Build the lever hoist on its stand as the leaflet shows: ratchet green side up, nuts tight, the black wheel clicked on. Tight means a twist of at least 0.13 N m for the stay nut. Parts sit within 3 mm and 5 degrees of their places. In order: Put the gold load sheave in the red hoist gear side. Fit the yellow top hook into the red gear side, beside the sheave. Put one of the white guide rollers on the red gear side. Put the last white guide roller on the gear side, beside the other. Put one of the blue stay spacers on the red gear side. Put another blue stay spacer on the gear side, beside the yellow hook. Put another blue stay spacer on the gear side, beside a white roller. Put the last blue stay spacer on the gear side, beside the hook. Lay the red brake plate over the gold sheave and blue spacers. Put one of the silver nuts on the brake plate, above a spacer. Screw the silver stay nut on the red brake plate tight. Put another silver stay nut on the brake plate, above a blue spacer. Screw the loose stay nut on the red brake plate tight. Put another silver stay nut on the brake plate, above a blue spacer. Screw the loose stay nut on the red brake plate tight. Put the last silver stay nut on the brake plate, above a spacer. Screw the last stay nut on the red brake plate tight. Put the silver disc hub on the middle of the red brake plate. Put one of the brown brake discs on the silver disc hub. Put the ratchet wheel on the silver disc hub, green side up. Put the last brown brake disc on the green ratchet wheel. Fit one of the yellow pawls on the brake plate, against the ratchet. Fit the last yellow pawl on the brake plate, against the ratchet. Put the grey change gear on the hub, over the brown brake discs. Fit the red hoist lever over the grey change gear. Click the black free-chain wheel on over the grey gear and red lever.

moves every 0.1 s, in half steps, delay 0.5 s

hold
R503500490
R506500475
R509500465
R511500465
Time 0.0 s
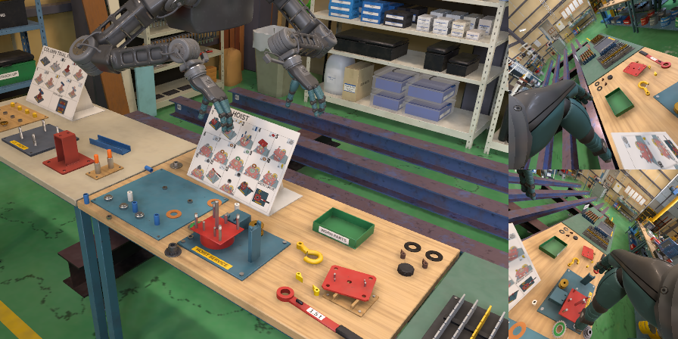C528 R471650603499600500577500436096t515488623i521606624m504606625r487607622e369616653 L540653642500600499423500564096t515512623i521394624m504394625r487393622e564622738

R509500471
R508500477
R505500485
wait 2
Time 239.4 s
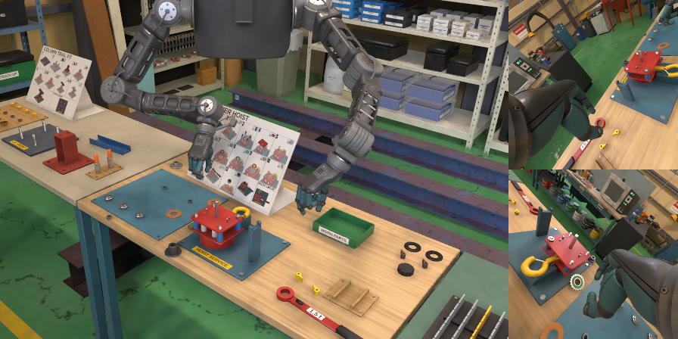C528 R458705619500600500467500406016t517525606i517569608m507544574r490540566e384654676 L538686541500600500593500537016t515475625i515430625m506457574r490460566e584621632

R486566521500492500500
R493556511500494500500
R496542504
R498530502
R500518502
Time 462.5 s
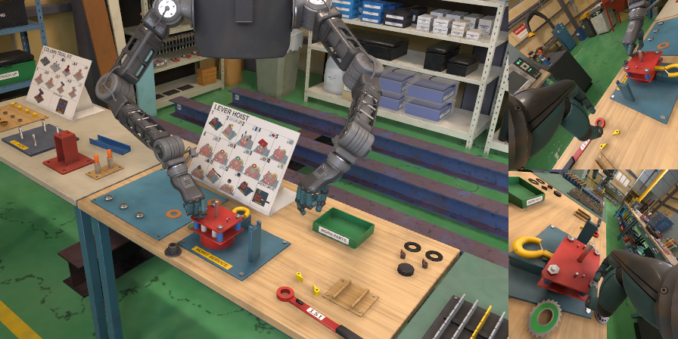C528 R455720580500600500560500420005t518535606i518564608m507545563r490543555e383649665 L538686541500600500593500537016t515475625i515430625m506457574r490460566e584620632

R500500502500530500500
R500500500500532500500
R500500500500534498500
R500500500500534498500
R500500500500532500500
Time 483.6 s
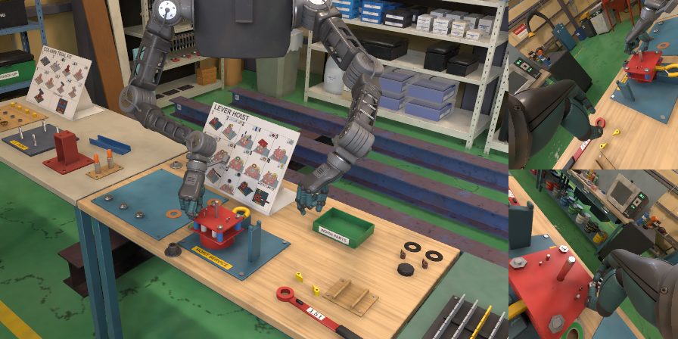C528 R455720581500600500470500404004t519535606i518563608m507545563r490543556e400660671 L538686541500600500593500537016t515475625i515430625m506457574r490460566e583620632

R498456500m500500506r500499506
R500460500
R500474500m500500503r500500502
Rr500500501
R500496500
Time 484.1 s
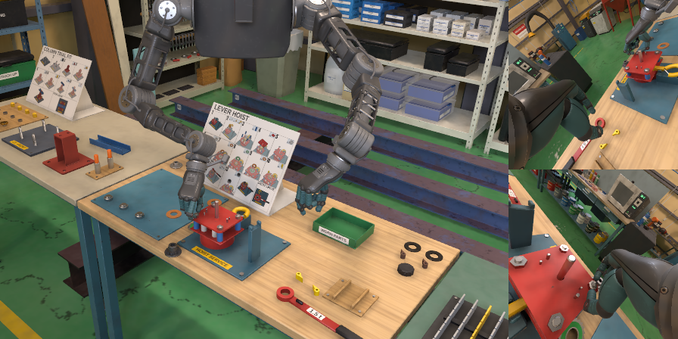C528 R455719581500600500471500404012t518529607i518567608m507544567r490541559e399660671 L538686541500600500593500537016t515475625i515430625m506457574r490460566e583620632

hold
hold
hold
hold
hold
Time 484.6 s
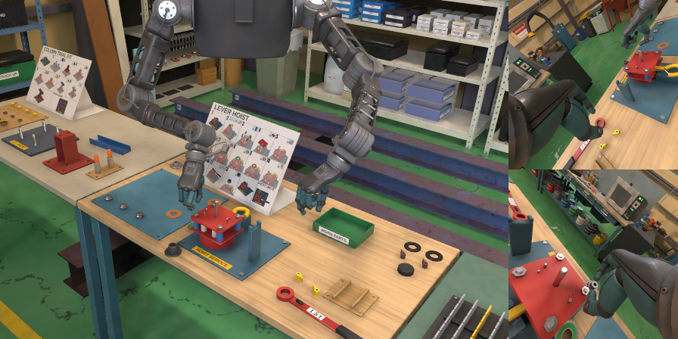C528 R455712581500600499471499404013t518528606i517567608m507544574r490540565e398660670 L538686541500600500593500537016t515475625i515430625m506457574r490460566e583620632

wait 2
Rt500499501i500501502m499500501
Rt500494509i500508511m499500512
Rt500481517i500523517m498509532
Rt499469516i504532513m499538546
Rt498470508i506524505m501559536
Rt498480500i506510500m502543518
Rt498491498i503505499m502524502
Rm500511499
hold
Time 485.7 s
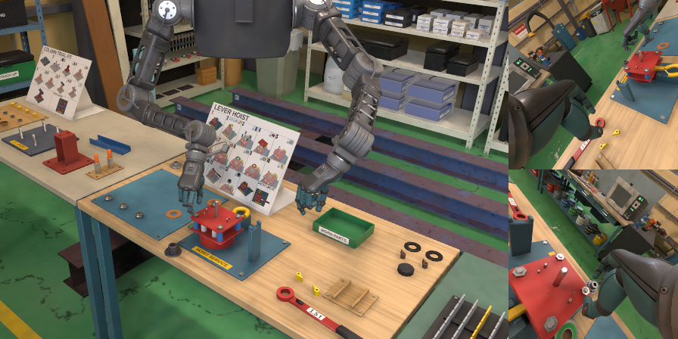C528 R455711581500600500471500404037t518515620i517585624m505548599r490540566e398660670 L538686541500600500593500537016t515475625i515430625m506457574r490460566e583620632

R495496509t500512501i500489500m500489499
R482486524t500511501m500489500
R465482550500498500500t500513501i500490500m500488500
R449488573502494500500t500511500i501490500m500488500e427476555
R438496588502490500500t500512500i501489500m500488500e410462567
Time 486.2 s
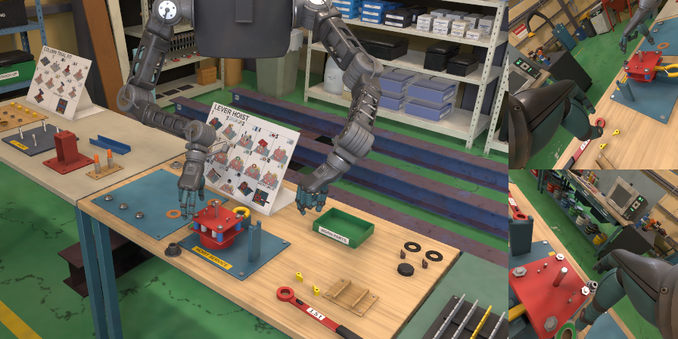C528 R455711581500600500471500404096t515488623i523603625m506605626r490540566e398660670 L538686541500600500593500537016t515475625i515430625m506457574r490460566e583620632

R433498595500488500500t500511500i500490500m500488500e402446572
R431498597500486500500t500511500i500489500m500488500
R431498597502484500500t500510500i500489500m500489500
R431498595502482500500t500508500i500494500m500495500
R431498595500480500500t500502499i500497499m500498499
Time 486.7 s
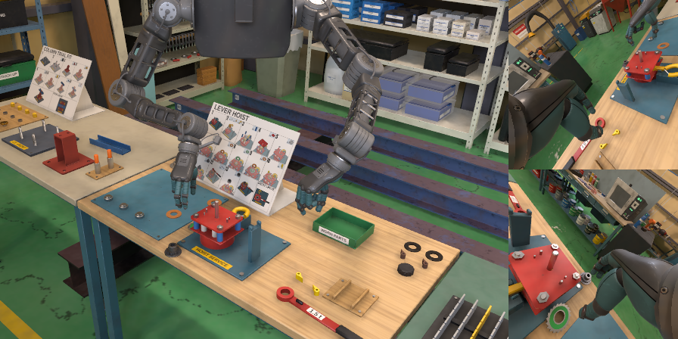C528 R448709592500600500474500403066t515506625i524587626m506587625r490540566e390657677 L538686541500600500593500537016t515475625i515430625m506457574r490460566e583620632

R433498599500478500500t501510498i499493499m500493499r500500498
R437500602502478500500t500502500i500497500m500498500r500500501
R444502604502478500500t500508499i499496499m500496499r500500499e442356481
R452506607500478500500t499497501i500503501m500503501r500500501e458366458
R462508610500478500500
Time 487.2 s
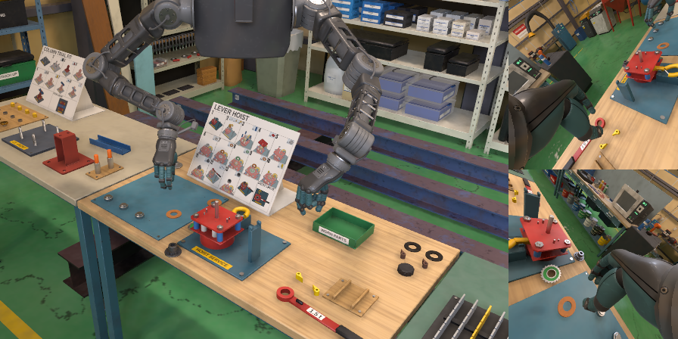C528 R430708616500600500488500401036t515521625i524572626m506572625r490540566e365639694 L538686541500600500593500537016t515475625i515430625m506457574r490460566e583620632

R473512615502478500500i501503501m500503501
R485514616502478500500t500498500
R493518615502478500500
R505520614500478500500
R515522613500478500500
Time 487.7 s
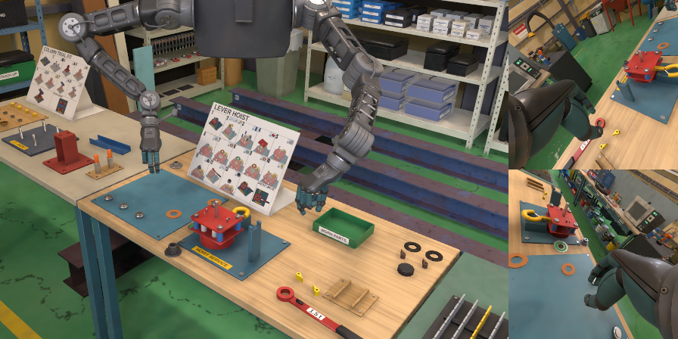C528 R416708641500600499507499400028t515526624i523569625m506569625r490540565e349605694 L538686541500600500593500537016t515475625i515430625m506457574r490460566e583620632

R525524612500480500500
R531526610502482500500e507538552
R535528609502484500500e509542553
R536528603500484500500
R533528597500486500500
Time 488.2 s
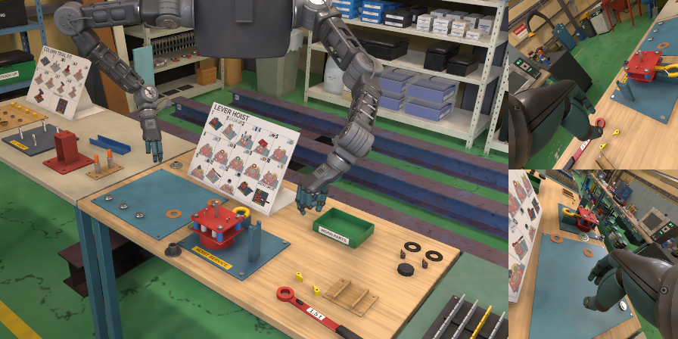C528 R413712670500600500527500404033t515523624i524570626m506571626r490540566e347595689 L538686541500600500593500537016t515475625i515430625m506457574r490460566e583620632

R528528586500490500500
R520534562500494500500
R511544535
R505544514
R502536502
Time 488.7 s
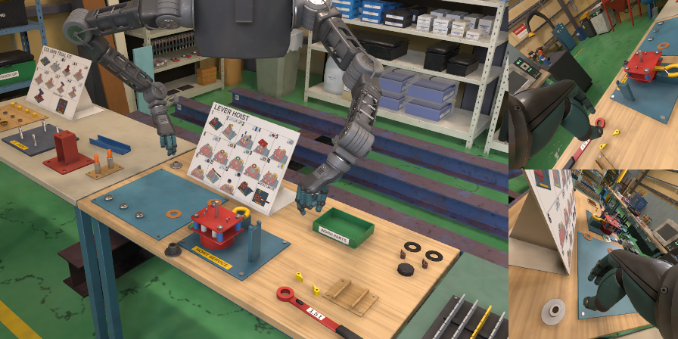C528 R421719697500600500541500409033t515523624i524570626m506571626r490540566e349605702 L538686541500600500593500537016t515475625i515430625m506457574r490460566e583620631

R500522500
R500510498
hold
hold
hold
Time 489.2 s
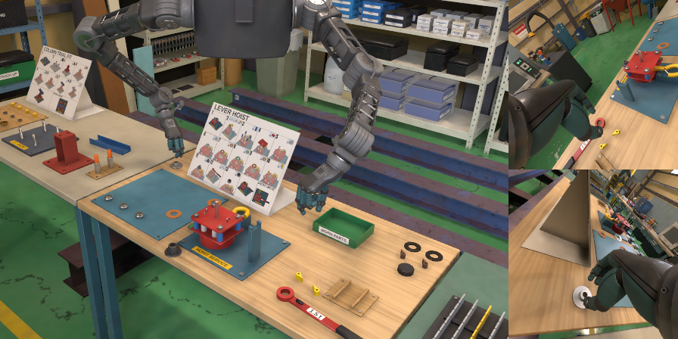C528 R425728709500600500544500410033t515523624i524570626m506571626r490540566e354613714 L538686541500600500593500537016t515475625i515430625m506457574r490460566e583620632

hold
R496512498
R494524497502500498500
R496530496
R498528498
R500520500
R500514500
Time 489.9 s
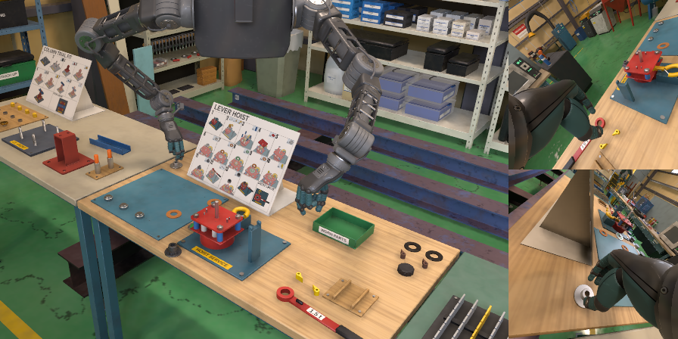C528 R425730709500600500544500410033t515523624i524570626m506571626r490540566e355615715 L538686541500600500593500537016t515475625i515430625m506457574r490460566e583620632

hold
hold
R500500500
Rt500505500i500493500m500494500
hold
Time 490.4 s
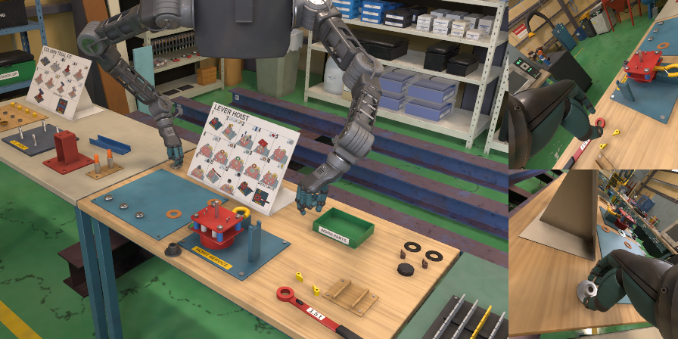C528 R424736708501600501544500410033t515523624i524570626m506571626r490540566e356618716 L538686541500600500593500537016t515475625i515430625m506457574r490460566e583620632

Rt500505500i500493499m500494499
Rt500504500i500493499m500494499
Rt500504500i500494500m500495500
Rt500504500i500495500m500496500
Rt501506498i499499499m500499499
Rt501512496i498496497m500496497r500500497
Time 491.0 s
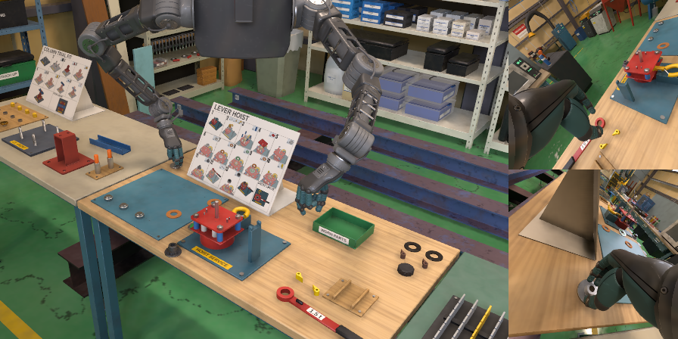C528 R424737708501600501544500410025t515526624i524565626m506566626r490540566e357619716 L538686541500600500593500537016t515475625i515430625m506457574r490460566e583620632

Rt502517494i498493497m500494496
Rt501515495m500493497r500500497
Ri499491497m500492497r500500497
hold
Rt501515496r500500497
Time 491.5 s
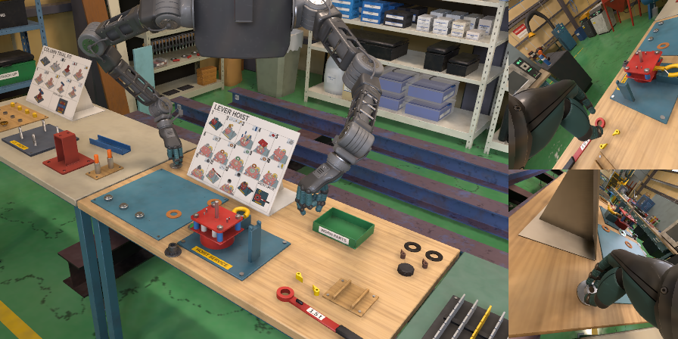C528 R424737708501600501544500410017t515529625i524560626m506562626r490540566e357619716 L538686541500600500593500537016t515475625i515430625m506457574r490460566e583620632

hold
Ri498493498r500501497
hold
hold
Rm499492497r500501499
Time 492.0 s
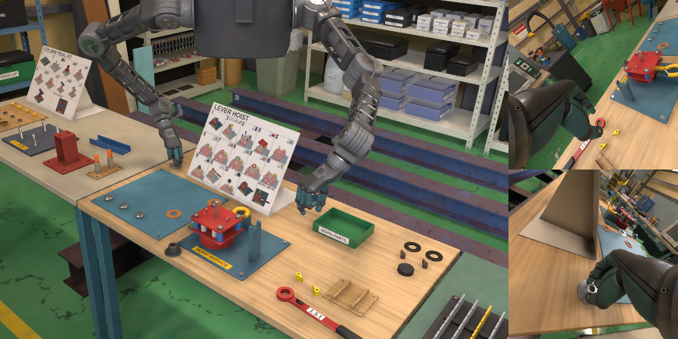C528 R424737708501600501544500410015t515531624i524560625m507562625r490540561e357619716 L538686541500600500593500537016t515475625i515430625m506457574r490460566e583620632

hold
hold
R500480500i499492497r500501499
R500456498
R495428492
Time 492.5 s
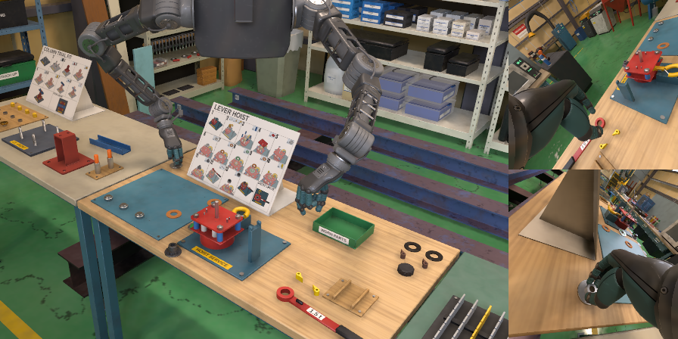C528 R424737708501600501544500410015t515531624i524560625m507562625r490541557e357619716 L538686541500600500593500537016t515475625i515430625m506457574r490460566e583620632

R490414481500504502500
R481426448500508500500
R474450416500510500500
R466468395500512500500
R466472393500514500500
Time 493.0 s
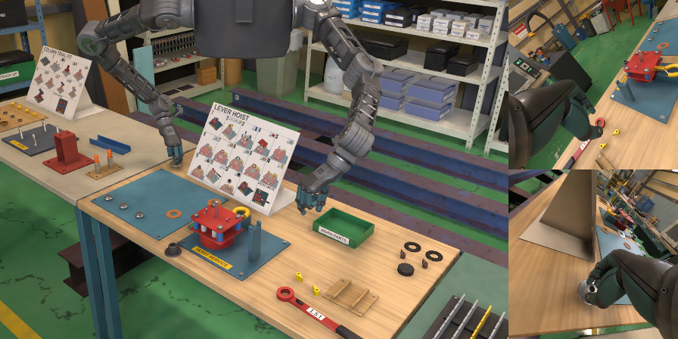C528 R424733708501600501544500410015t515531624i524560625m506562625r490543556e355616715 L538686541500600500593500537016t515475625i515430625m506457574r490460566e583620632

R467472391498516500500
R471472388498516500500
R479472387500516500500
R487472387500518500500
R499470388500520500500
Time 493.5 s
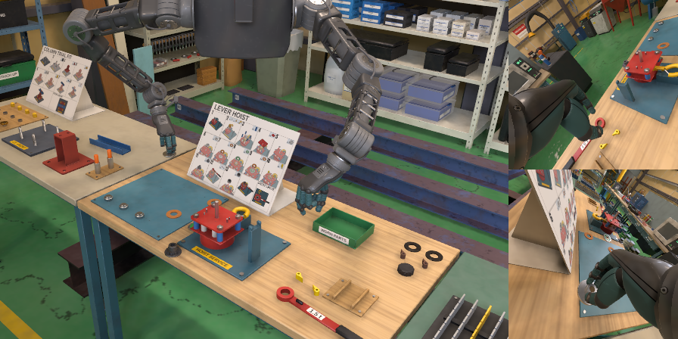C528 R419718693500600501538501408015t515531624i524560625m506562625r490543556e349603701 L538686541500600500593500537016t515475625i515430625m506457574r490460566e583620632

R511472388500520500500
R526472389500520500500
R538474392498520500500
R548476397498520500500
R557478402498520500500
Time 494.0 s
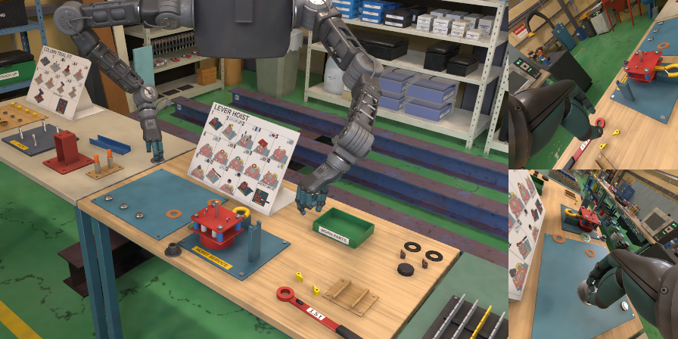C528 R413711665501600501525501403015t515531624i524560625m506562625r490543556e347594688 L538686541500600500593500537016t515475625i515430625m506457574r490460566e583620632

R567478407500520500500
R574478411500518500500
R578480412500518500500
R578482414500518500500
R580480416498518500500e597612447
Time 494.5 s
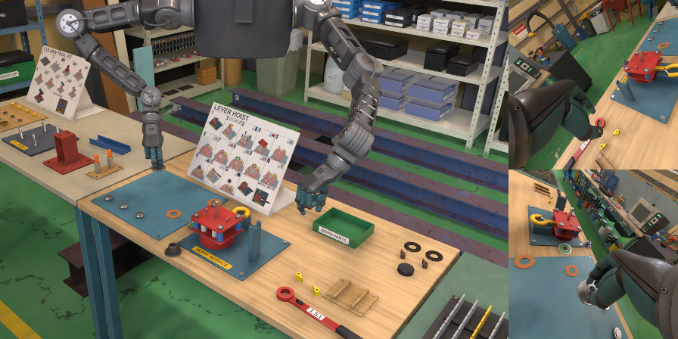C528 R420704638501600500507500400015t515531624i524560625m506562625r490543556e348604691 L538686541500600500593500537016t515475625i515430625m506457574r490460566e583620632

R580480416498518500500e600594434
R580478414498516500500e603576426
R580480416500514500500
R578480416500512500500
R575482421500512500500
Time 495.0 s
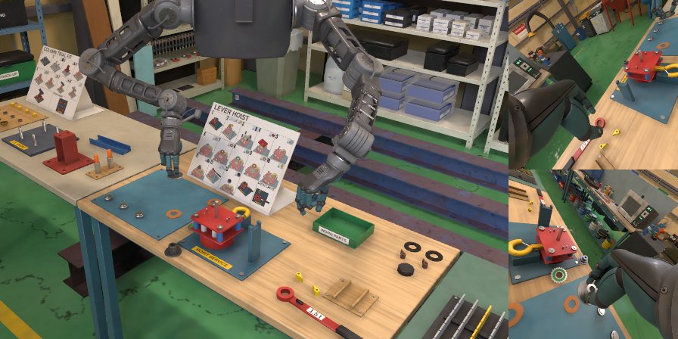C528 R438700616501600501490501400015t515531624i524560625m506562625r490543556e365639691 L538686541500600500593500537016t515475625i515430625m506457574r490460566e583620632

R567482427498510500500
R560488438498508500500
R542508456
R527526471
R511532487
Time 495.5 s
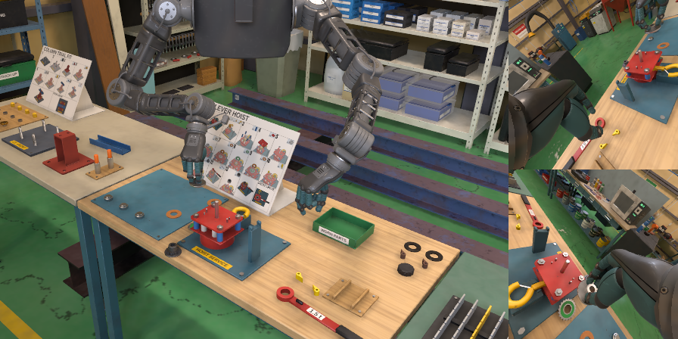C528 R459695595501600501477501403015t515531624i524560625m506562625r490543556e391657674 L538686541500600500593500537016t515475625i515430625m506457574r490460566e583620632

R506526495e502500498
R500516500
hold
hold
hold
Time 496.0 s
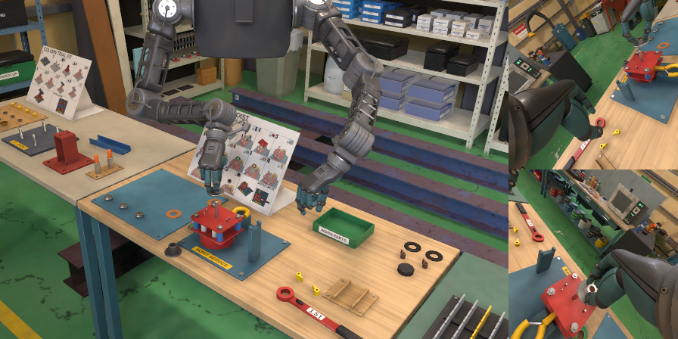C528 R472695581501600500471501404015t515531624i524559625m506562625r490543556e408660662 L539686541500600500593500537016t515475625i515430625m506457574r490460566e583620632

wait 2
R500500498
R498502496502500498500
R497502494
R498504496
R500506498
R500510500
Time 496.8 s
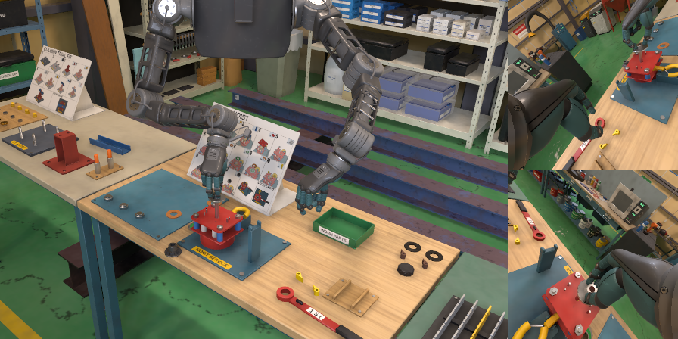C528 R472699580501600500472500404015t515531624i524559625m506562625r490543556e408660662 L538686541500600500593500537016t515475625i515430625m506457574r490460566e583620632

R500512500
R500512500
R500512500
R500508500
hold
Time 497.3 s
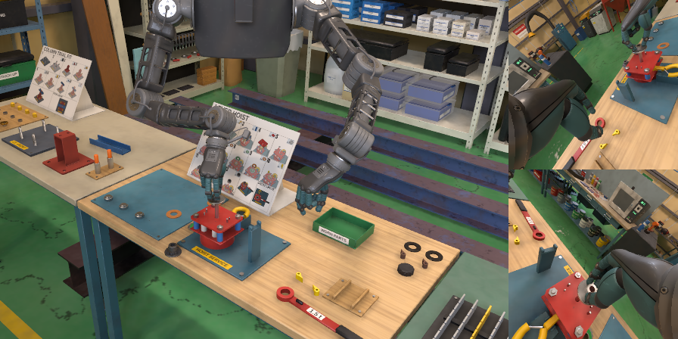C528 R472700580502600501472501404015t515531624i524559625m506562625r490543556e408660662 L538686541500600500593500537016t515475625i515430625m506457574r490460566e583620632

hold
R500502500
R500512500
R500524500
R500532500
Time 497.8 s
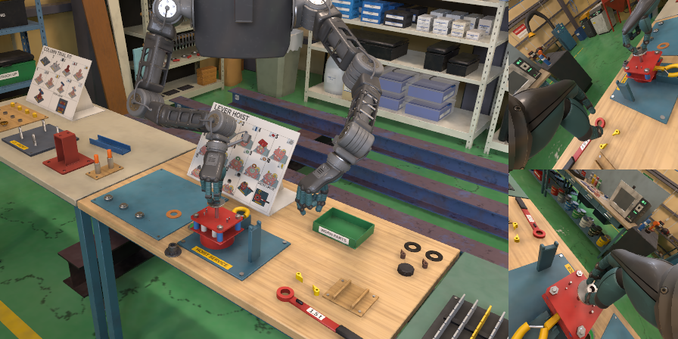C528 R472703580502600501472501404015t515531624i524559625m506562625r490543556e408660663 L538686541500600500593500537016t515475625i515430625m506457574r490460566e583620632

R500536500
R500536500
R500534500
R500526500
R500518500t501512496i499494498m500495498
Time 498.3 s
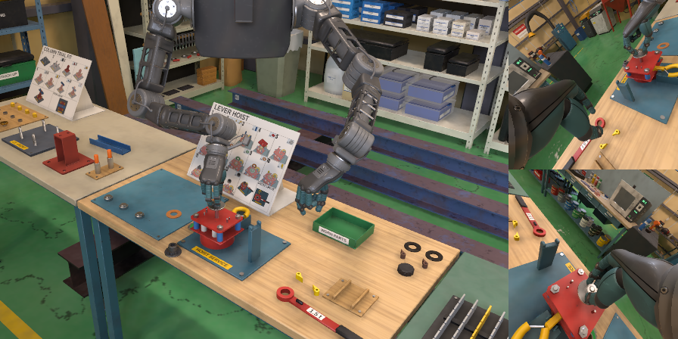C528 R472706580502600501472501404015t515531624i524559625m506562625r490543556e409661663 L538686541500600500593500537016t515475625i515430625m506457574r490460566e583620632

Rt500504499i499498499m500498499
Rt500499500i500501500m500501500
Rt500497500i500503500m500503500
R500500500t500495500i500505500m500505500
Rt500494500i500509500m500507500r500498504
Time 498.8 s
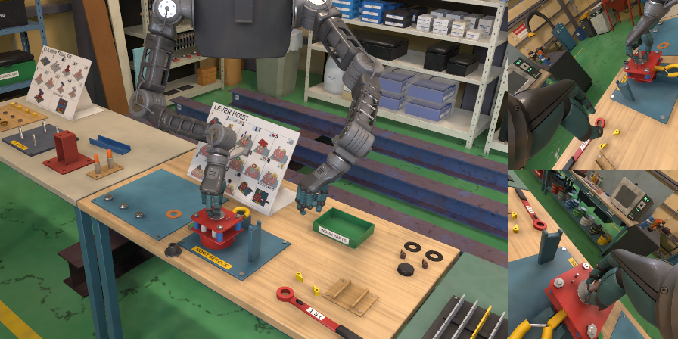C528 R472714580502600501472501404015t515531624i524560625m506562625r490543556e410662665 L538686541500600500593500537016t515475625i515430625m506457574r490460566e583620632

Rt500496500i500507500m500504500r500497506
Rt500499500r500498508
hold
Rr500500504
hold
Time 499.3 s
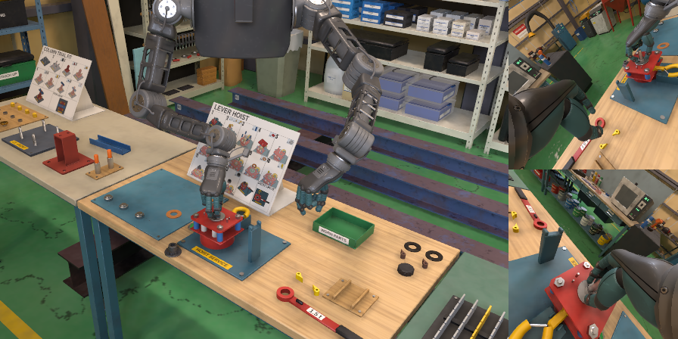C528 R472715580502600501472501404024t515526624i524564625m506567625r490543556e410662665 L538686541500600500593500537016t515475625i515430625m506457574r490460566e583620632

hold
R500476500
R500452500
R500440498
R498446500
R500456500
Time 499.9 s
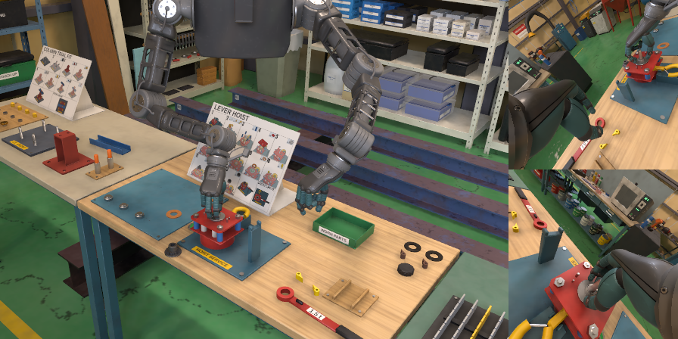C528 R472715580502600501472501404031t515524624i524570625m506570625r490540566e410662665 L538686541500600500593500537016t515475625i515430625m506457574r490460566e583620632

R500468500
R500482500
hold
hold
hold
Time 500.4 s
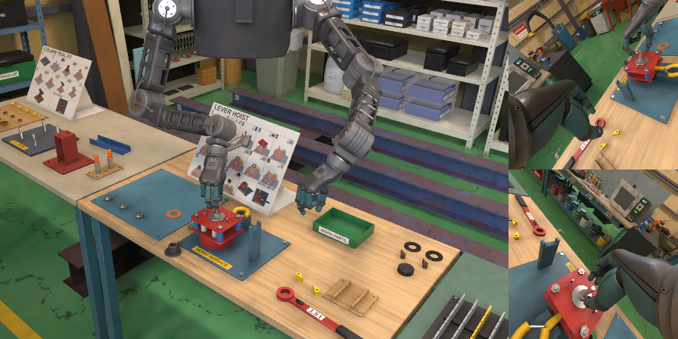C528 R472705580502600501472501404031t515524624i524570625m506570625r490540566e409661664 L538686541500600500593500537016t515475625i515430625m506457574r490460566e583620632

hold
Rt500496501i499505502m500496498
Rt500485502i497517503m499484487
Rt500473501i494526501m499475468
Rt501470498i494526497m500482462
Rt501479497i494518496m501492471
Rm501499482
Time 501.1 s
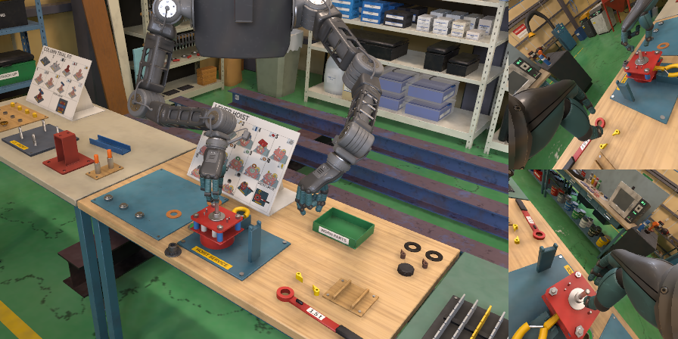C528 R472700580502600501472501404031t515524624i524570625m506570625r490540566e409661663 L538686541500600500593500537016t515475625i515430625m506457574r490460566e583620632

hold
Rm500500495
R498500502t499505501i499491501
R481506516498500496500t499516501i499483501
R461514534497500492500t500515501i500485501
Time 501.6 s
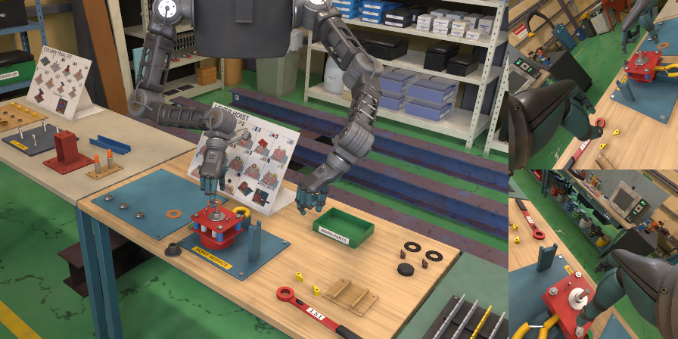C528 R472700580502600501472501404067t515491624i517602625m506544584r490540566e409661663 L538686541500600500593500537016t515475625i515430625m506457574r490460566e583620632

R437524556497502486500t500512500i500487500e422494566
R426530567494502482500t500511500i500487500e405484583
R417536574492504479500t500513500i500489500e397472598
R415540576492504475500i500495500
R415542576491504471500t500501500i500497500
